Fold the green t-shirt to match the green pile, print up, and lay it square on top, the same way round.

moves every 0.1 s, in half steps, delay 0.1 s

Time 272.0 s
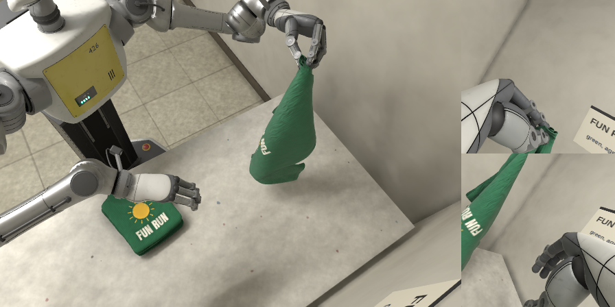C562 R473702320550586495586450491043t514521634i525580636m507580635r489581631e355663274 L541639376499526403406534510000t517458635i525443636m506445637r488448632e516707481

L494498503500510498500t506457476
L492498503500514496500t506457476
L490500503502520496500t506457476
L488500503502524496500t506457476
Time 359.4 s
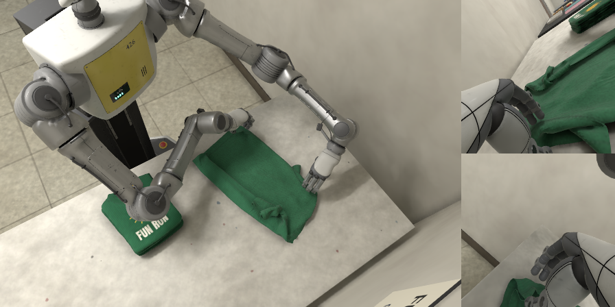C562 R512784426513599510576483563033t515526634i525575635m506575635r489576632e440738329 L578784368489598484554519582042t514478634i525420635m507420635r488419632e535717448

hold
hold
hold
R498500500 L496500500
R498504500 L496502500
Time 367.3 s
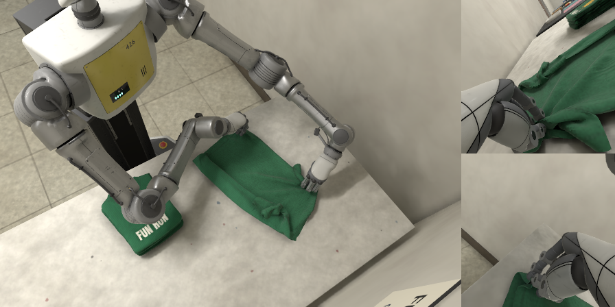C562 R510786424513598512575482563000t520559629i528563637m505546630r489552632e437740327 L578790367489598484554519582000t519446630i526436637m505443635r488447631e533718442

R492496499500500498500t502524484 L492484497504500496500t503474484
R490496497502500496500t502524484 L490482495509500495500t503474484
R490496497t502524484 L488480495511500493500t503474484
R488496495502500496500t502524484 L489478493511500491500t503474484
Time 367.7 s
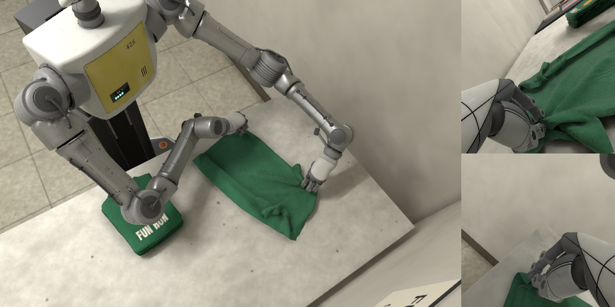C562 R510786423514598512575481563000t520559629i528563637m505546630r489552632e436740327 L577788367492599488555515582000t519446630i526436637m505444635r488447631e534718445

R488496495t502524484 L489482493511500491500t503474484e508488503
R488498495502500498500t502524484 L487484491511500493500t503474484
R488496495502500496500t502524484 L487486491511500493500t503474484
R488496495502500496500t502524484 L485488488511500491500t503474484
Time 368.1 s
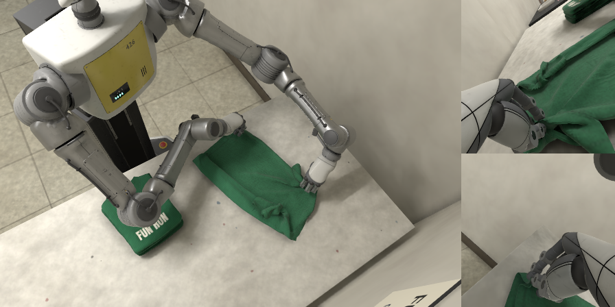C562 R508785423516598513575479563000t520559629i528563637m505546630r489552632e434742326 L576785365497600496555505583000t519446630i526436637m505444635r488447631e535717448

R487496495502500498500t502524484 L485490488511500491500t503474484
R487498493502500498500t502524484 L485490488511500491500t503474484
R487498493502500496500t502524484 L485492488511500493500t503474484
R487498493502500496500t502524484 L485492486511500493500t503474484
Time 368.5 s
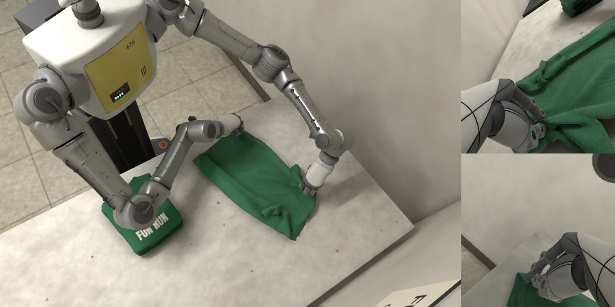C562 R506785421518597515574476563000t520559629i528563637m505546630r489552632e429744324 L573783363504600505555494583000t519446630i526436637m505444635r488447631e536715447

R487498491504500496500t502524484 L485494486511500491500t503474484
R487498491t502524484 L483494486511500491500t503474484
R487498491502500498500t502524484 L483498486511500491500t503474484
R487500491502500496500t502524484 L483498486511500491500t503474484
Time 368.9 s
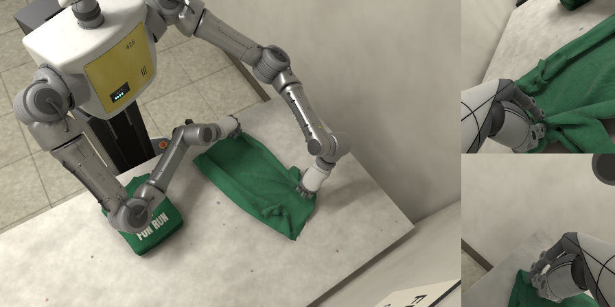C562 R504785420520596517574474562000t520559629i528563637m505546630r489552632e426745322 L571783361508599512555485582000t519446630i527436637m505444635r488447631e535714445

R485502488502500496500t502524484 L483498486513500493500t503474484
R485502488502500496500t502524484 L483498486511500493500t503474484
R485502488t502524484 L483500486511500493500t503474484
R487502491502500498500t502524484e487498487 L485502488509500493500t503474484
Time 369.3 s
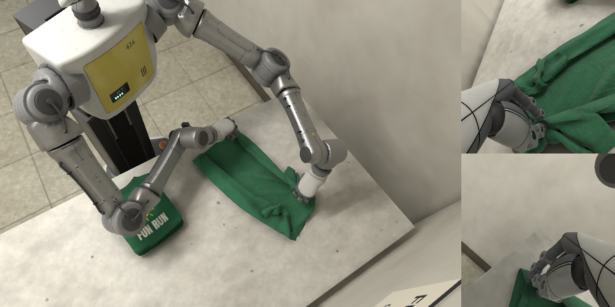C562 R502785417522596518573471562000t520559629i528563637m505546630r489552632e422746320 L569783358514597520554476581000t519446630i527436637m505444635r488447631e535713441

R491502493502500498500t502524484 L489500491507500495500t503474484
R492500495502500498500t502524484 L490500495504500496500t503474484
R494500497t502524484 Lt503474484r500501500
Rt502524484 Lt503474484
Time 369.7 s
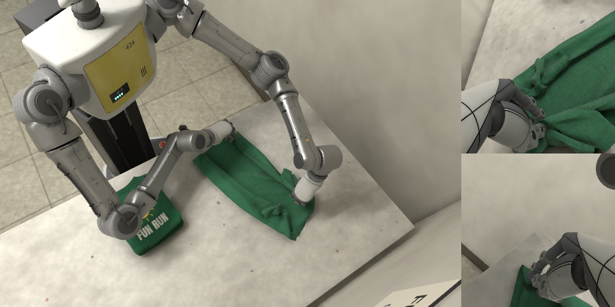C562 R500786416524595520573469561000t520559629i528563637m505546630r489552632e419746319 L567783356517595525553470579000t519446630i527436637m505444635r488447631e534713438

Rt502524484 Lt503474484
Rt502524484 Lt503474484
Rt502524484 Lt503474484
Rt502524484 Lt503474484
Rt502524484 L498498500t503474484
Rt502524484 L500498500t503474484
Rt502524484 Lt503474484
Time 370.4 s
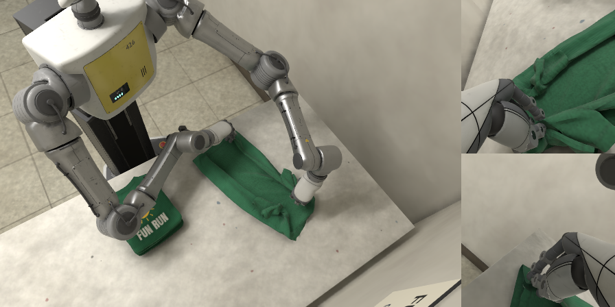C562 R500786416524595520573469561000t520559629i528563637m505546630r489552632e419747318 L567784356517595525553469579000t519446630i527436637m505444635r488448631e534713437

Rt502524484 Lt503474484
Rt502524484 Lt503474484
Rt502524484 Lt503474484
Rt502524484 Lt503474484
Rt502524484 Lt503474484
R496498498t502524484 L496498500t503474484
R492500495t502524484 L494500497502500498500t503474484
R491500493t502524484 L490500495t503474484
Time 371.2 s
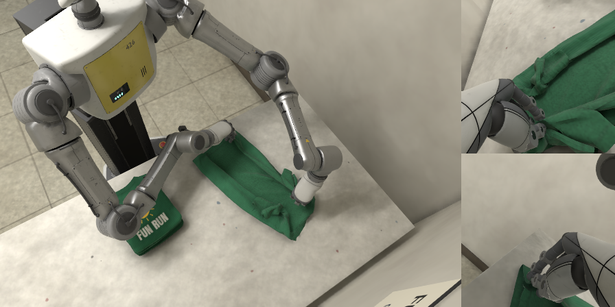C562 R499786415524595520573469561000t520559629i528563637m505546630r489552632e419746318 L567784356517595525553469579000t519446630i527436637m505444635r488448631e534713437

R489502491t502524484 L489500493502500498500t503474484
R487502489t502524484 L489500493504500498500t503474484
R485502488t502524484 L491500493t503474484
R485500486t502524484 L489500493502500496500t503474484
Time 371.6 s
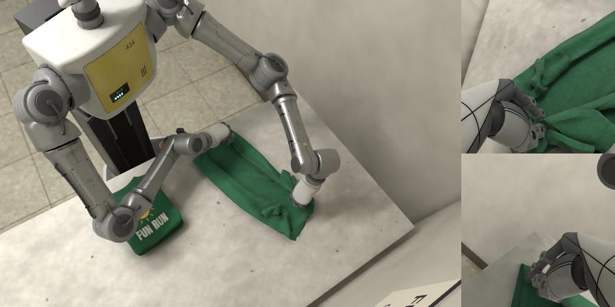C562 R497786413524595520573469561000t520559629i528563637m505546630r489552632e416747317 L566784355518594528552467578000t519446630i527436637m505444634r488448631e533713435

R487502487t502524484 L489500493502500496500t503474484
R487502489t502524484 L489500493t503474484
R487502491t502524484 L491500493502500498500t503474484
R487502491t502524484 L490500495504500498500t503474484
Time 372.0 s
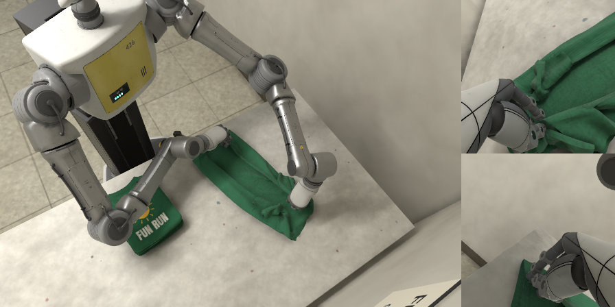C562 R495787411524595520573469561000t520559629i528563637m505546630r489552632e413746315 L564785353520594529552465578000t519446630i527436637m505444634r488448631e532713433

R489502491t502524484 L490500495t503474484
R493500493t502524484 L492500497502500498500t503474484
R496500498t502524484 L496498500t503474484
Rt502524484 Lt503474484
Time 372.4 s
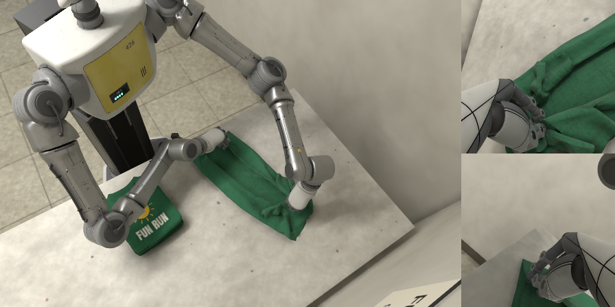C562 R493787409524595520573469561000t520559629i528563637m505546630r489552632e411746313 L563785352521593531552463577000t519446630i527436637m505444634r488448631e531713431

Rt502524484 Lt503474484
R498498500t502524484 Lt503474484
Rt502524484 Lt503474484
R496500500t502524484 L496500500t503474484
R494502497t502524484 L494504497t503474484
R491504493t502524484 L492508495t503474484
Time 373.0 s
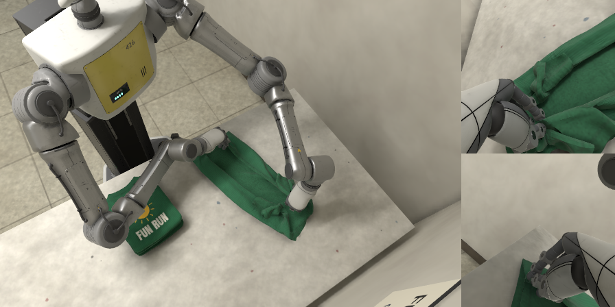C562 R493788409524595520573469561000t520559629i528563637m505546630r489552632e411746313 L563785352521593531552462577000t519446630i527436637m505444634r488448631e531713431

R489504489t502524484 L491510493t503474484
R489504489t502520487i493474489m500501500 L489508493t502477487i494526488m501509495r500499500
R491502491t499506497i495482493m500506503r500504500 L490504495t500490496i496517493m501503498r500496500
R492500495t497489504i497492497m501512505r500507500 L492498497t498508503i497506498m502496500r500491500
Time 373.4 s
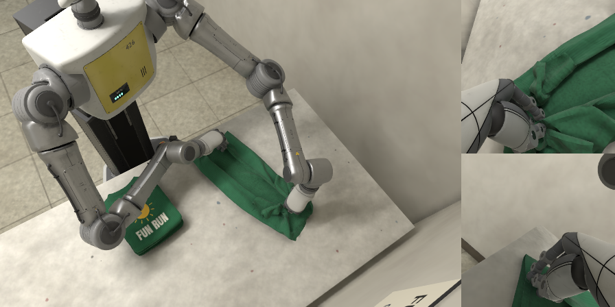C562 R492789407524595520573469561000t520559629i528563637m505546630r489552632e408746312 L562787350521593531552462577000t519446630i527436637m505444635r488447631e530714429

R494498499t496480505i498500498m501515505r500508500 Lt497516505i497500499m501493501r500491500
R496498500t496480506i498496498m501509503 L494496499t497518505i497503498m501494501
R496496500t496480503i497500498m500508501r500506500 Lt497518503i499498498m501493500r500494500
Rt499493501i499500500m500503501r500504500 L496496500t499506501i500498500m500498500r500497500
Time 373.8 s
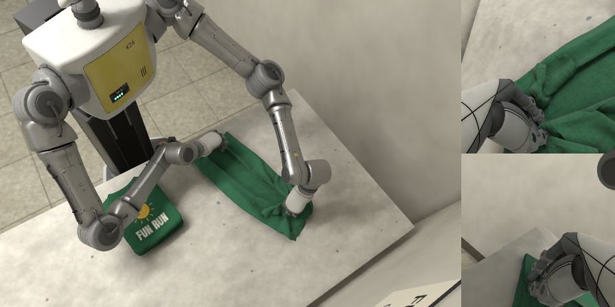C562 R491789406524595520573469561002t517542634i526562635m506560635r489560632e407746311 L561787349521593531552462577005t517459634i525438635m506438635r488438631e529714429

R496496500t499496499i499505500m500505500r500506500 L496496500t499504500i501495501m500496500r500495500
Rt500501499i500503500m500503500r500503500 L496494500t500499500m500498500r500497500
R496496498t500498500i500506500m500505500r500505500 Lt500503499i500495500m500495500r500495500
R496496498t500499500i500503500m500503500r500502500 L498494502t500501500i500498500m500498500r500498500
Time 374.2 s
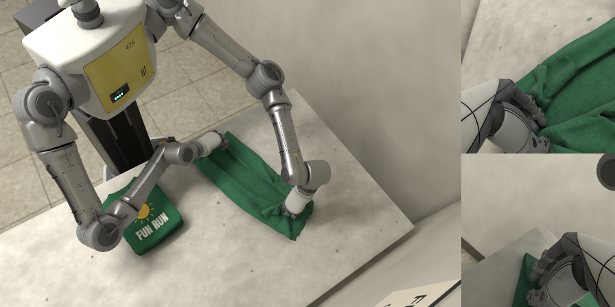C562 R490788405524595520573469561014t516535634i525564635m506565635r489566632e407746311 L560787349521593531552462577017t516467635i525434636m506433635r488433631e529714429

R496496498t499496500i500505500m500505500r500505500 L498494502498500500500t499504500i500496500m500496500r500496500
R496492498m500503500r500503500 L498490502496498502500t500501500i500498500m500499500r500499500
R496488498t499495500i500505500m500505500r500505500 L498486502494498503500t499504500i500495500m500496500r500496500
R496484498t500498500i500502500m500502500r500502500 L498480502494498503500t500501500i500498500m500499500r500498500
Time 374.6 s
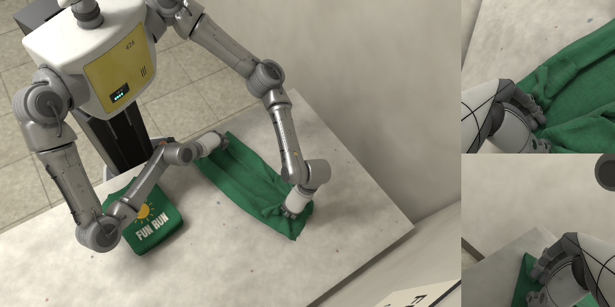C562 R490787405524595520573469561022t515532634i525570635m506570635r489570632e406745310 L560786349520593530551464578024t515469635i525430636m507429635r488429631e530714430

R496478498t499497500i500503500m500503500r500503500 L498476502494496503500t499503500i500497500m500497500r500496500e509488509
R496474498t500497500i500503500m500503500r500503500 L498470504493496505500i500499500r500498500
R496470498 L498466504493496505500t500503500i500498500m500497500r500498500
R494470497t500498500m500502500r500502500 L498466502494498503500
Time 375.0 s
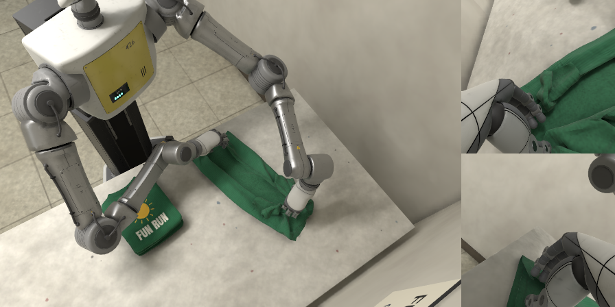C562 R489783404524595520573469561029t515528634i525573635m506574635r489574632e407743308 L560782349517595526550469581029t515472635i525426636m507426635r488425631e532712433

R494472495i500501500 L500468502496498504500r500499500
R496476498t500499500m500501500r500501500 L498472502496498504500t500501500i500499500m500499500r500499500
R498482498t500499500e511482489 L498478502
R498488500 L498486502
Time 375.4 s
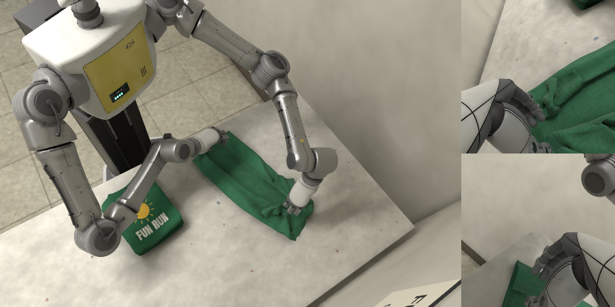C562 R489778403524595520573469561033t515526634i525575635m506576635r489576632e408740306 L560776349514596523550473582033t515474634i525425636m507424635r488424631e534711436

R498494500
L498496502
hold
hold
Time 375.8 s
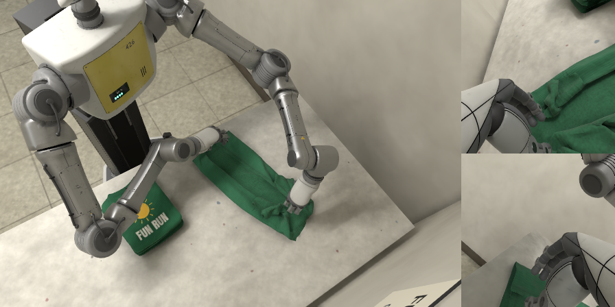C562 R489776403524595520573469561034t515526634i525575635m506576635r489576632e409739305 L560774349514596522550474583034t514474634i525424636m507424635r488424631e535710437

hold
hold
R500498502
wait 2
R498500502
hold
R498498502
R500490496500502500500 L501494506498498500500
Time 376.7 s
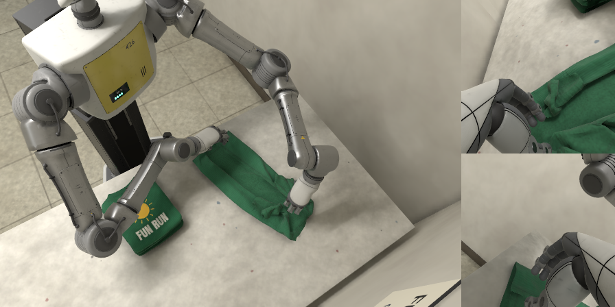C562 R489777403524595520573469561034t514526634i525575635m506576635r489576632e409739305 L560774349514596522550474583034t514474634i525424636m507424635r488424631e535710437

R501482490498506502500t500499500i500501500 L505490511498496502500t500501500i500499500r500499500
R504472480498510504500 L508486517498496502500
R507462475495514506500m500501500r500501500 L510482521498496502500
R508454467495518508500 L515478526496494502500m500499500
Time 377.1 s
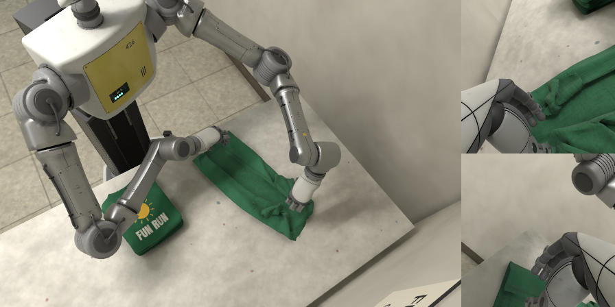C562 R490772400523596518576471558035t514525634i525576635m506576635r489576632e409737304 L561772351512597521548475584035t514475634i525424636m507424635r488423631e535710439

R510452461495520510500 L515476528496494502500t500501500
R513452457495520510500 L517478530496492502500
R513454455495520508500t500499500i500501500 L517478528496494504500i500499500r500499500
R513460453495520508500 L517478528496494504500
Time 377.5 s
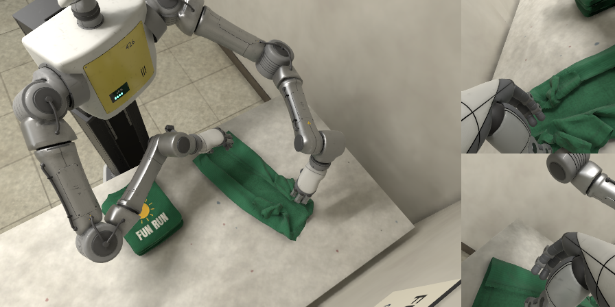C562 R492763391519598512585478547035t514525634i525576635m506577635r489577632e413731300 L565768356510598519544478587036t514475634i525423636m507423635r488423631e538709446

R515466451493520507500m500501500r500501500 L515480528496492502500t500501500m500499500
R515474451493520509500e514460479 L515484528496492502500
R516482449495518510500e510460479 L515486528496494502500
R518488446495514508500e502460478 L515488526498494502500
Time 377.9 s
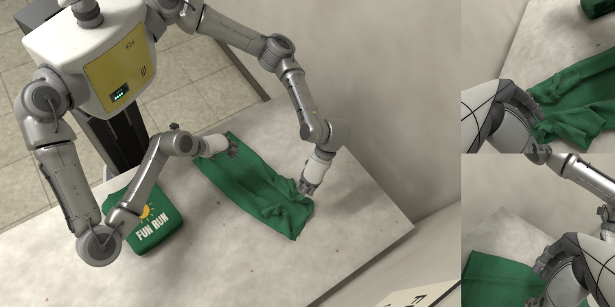C562 R496757379513599505593486534037t514524634i525577635m506578635r489578632e415722295 L569764362508598516540483590038t514476634i525423636m507422635r488422631e540709454

R520492444497510508500 L513488526498494502500
R520492442497508508500 L513488526496494502500
R520494442497506508500 L513488526
R523492440497506508500 L513488526498496502500
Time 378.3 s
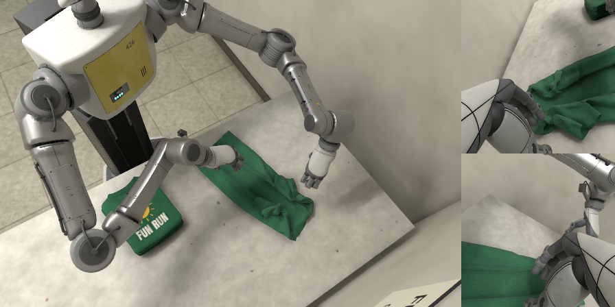C562 R500755367508600503596492528037t514524634i525577635m506578635r489578632e414714291 L573762368506599514537485592038t514476634i525423636m507422635r488422631e541708460

R523494436497506508500 L514488524498494502500
R523494434497506508500 L514490524498494502500
R525494434497508508500 L512490523496494502500
R527494433497508508500 L512492523
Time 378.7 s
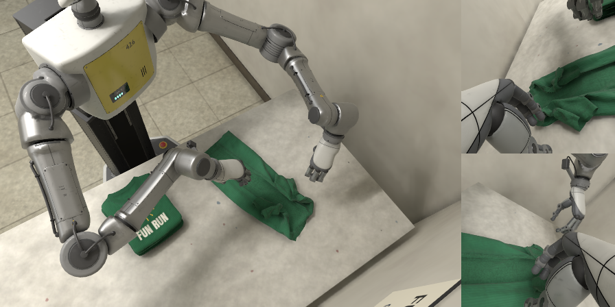C562 R505755355502600501597498525037t514524634i525577635m506578635r489578632e413708288 L575760372504599512534487593038t514476634i525423636m507422635r488422631e541708463

R528496431497506508500 L513492526498494500500
R528496429497506508500 L514492524498494500500
R530496429497506508500e509464493 L512494521496494502500
R527496435497506508500e511466495 L510496519496496502500
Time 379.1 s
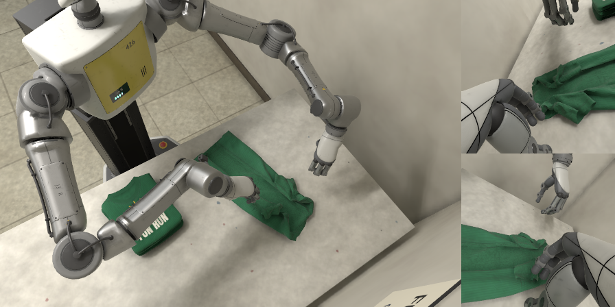C562 R511754340496600500598504520037t514524634i525577635m506578635r489578632e414701286 L578759376504599510530489595038t514476634i525423636m507422635r488422631e541708468

R525496440497506506500e510474497 L508496517498496502500
R517498456500504504500 L505496513
R511498469500504502500 L503498508500498500500
R506498485
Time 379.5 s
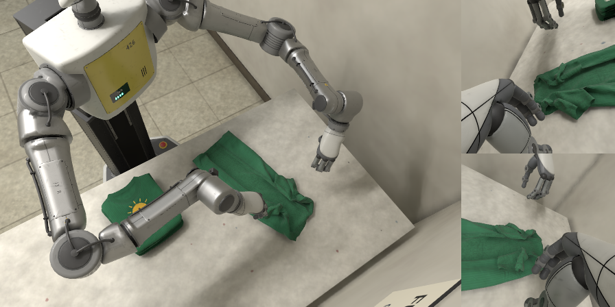C562 R515754329492600499598508517037t514524634i525577635m506578635r489578632e415695285 L580759379502600509528491596038t514476634i525423636m507422635r488422631e541708471

R501498494 L498498504
R498498500498500500500
hold
hold
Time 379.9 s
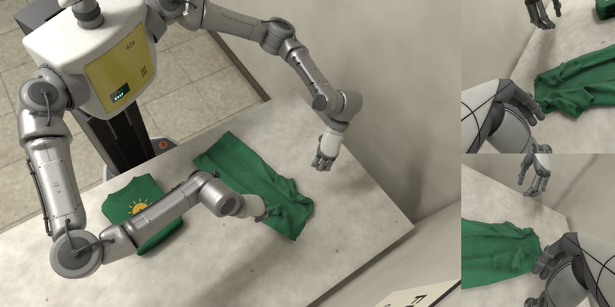C562 R516754328492600499598509516037t514524634i525577635m506578635r489578632e415694285 L581759380502600509527491596038t514476634i525423636m507422635r488422631e541708472

R500502504500498498500
R505508507502494496500m500499500
R511514509503490492500
R515518510505488488500
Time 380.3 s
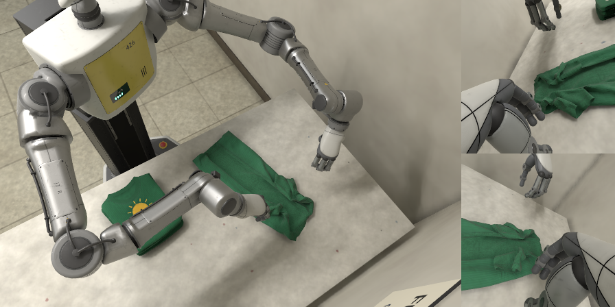C562 R518756329494600500598506520037t514524634i525577635m506577635r489578632e416696285 L581759380502600509527491596038t514476634i525423636m507422635r488422631e541708472

R517522512505486487500
R519524512505486487500r500499500
R521526514506484485500t500504500i500499500m500499500
R521528512506484485500t500501500i500500501
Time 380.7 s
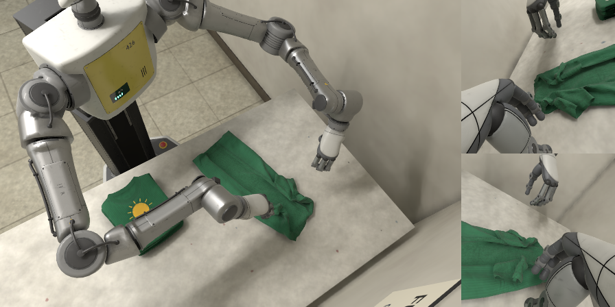C562 R522760331502600503596497528037t514524634i525577635m506577635r489578632e416700286 L581759380502600509527491596038t514476634i525423636m507422635r488422631e541708472

R519526512506484485500t500502500i500499500
R515526512508484485500t500499500r500499500
R513528511508482485500
R513526509506482485500
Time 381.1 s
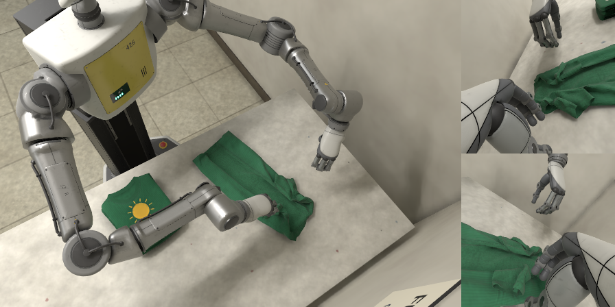C562 R526766334512599508591486539034t515526634i525576635m506576635r489577632e416705288 L581759380502600509527491596038t514476634i525423636m507422635r488422631e541708472

R511526509506484485500
R509526509506484485500i500499500
R507528509508484485500t500503500m500499500
R507526509508484485500t500501500i500500501e524484505
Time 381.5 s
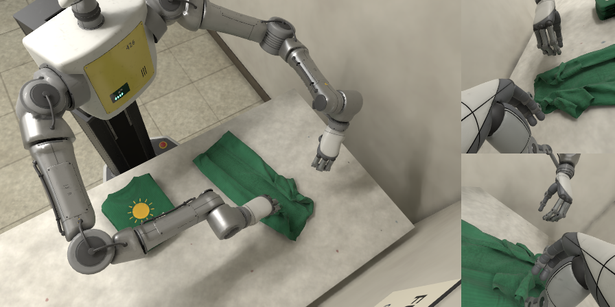C562 R530773336522596516582473550033t515526634i525575635m506576635r489576632e418707289 L581759380502600509527491596038t514476634i525423636m507422635r488422631e541708472

R505526509505486488500 Le503492492
R503524508503490490500t500499500
R501524508t500499500
R501524508i500499499
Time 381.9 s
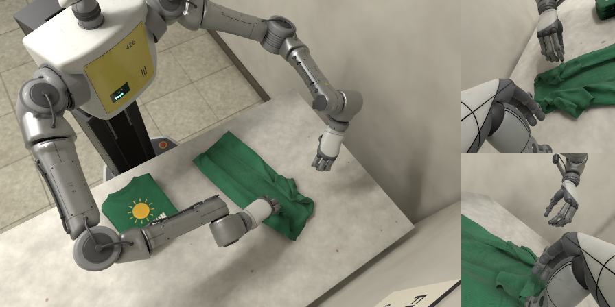C562 R531778337527594520576466555033t515526634i525576636m506575635r489576632e420706290 L581759380502600509527491596038t514476634i525423636m507422635r488422631e541707472

R501524508
R501524508e513514513
R499520506
R499518506
